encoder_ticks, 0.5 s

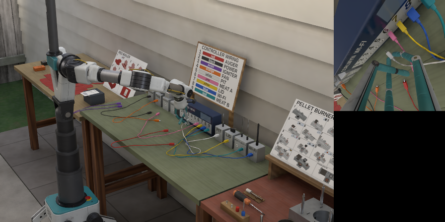R joints 97 60 -121 82 -76 41 -5, 646 -315 48, 36 22 -90, -85 -31 -42, 38, tips 0 53 154, 15 8 203, -6 1 200. Torso joints 417. Base. Camera -837 -2693 1330, 45 80 -40, 87 -50 0
3150,2726,673,2986,1182,2510,1993,38,0,53,154,15,8,203,-6,1,200,417,0,0,2048

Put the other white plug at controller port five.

3199,2677,643,3044,895,2522,2481,23,0,53,154,10,7,202,1,1,197,416,0,0,2048
